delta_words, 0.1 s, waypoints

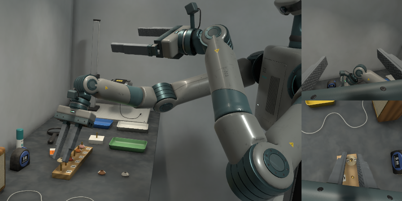R -252 456 1040, -19 86 -48, -93 0 37, 26. L -55 55 983, -86 7 51, 47 -32 82, 128. Camera 523, 2 22 97, 100 -9 0

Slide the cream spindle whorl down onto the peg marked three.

R right 1 down 3 tipaway 0 close 3 L away 1 tipaway 0
